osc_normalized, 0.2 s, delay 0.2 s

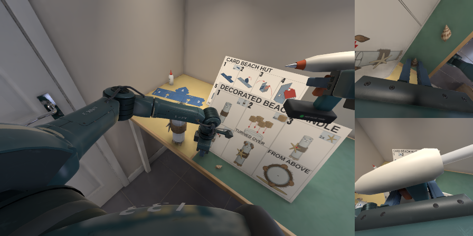R 539 -154 392, 87 23 -44, 26 -96 0, 55. L 479 94 15, -1 1 -100, -99 -12 1, 16. Base. Camera 104 36 566, 65 32 -69, 44 -90 0

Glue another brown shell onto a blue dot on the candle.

[0.000, 0.000, 0.000, 0.000, 0.000, 0.000, 0.04, 0.004, -0.051, 0.262, -0.256, -0.028, -0.013, 0.80, 0.000, 0.000, 0.000]
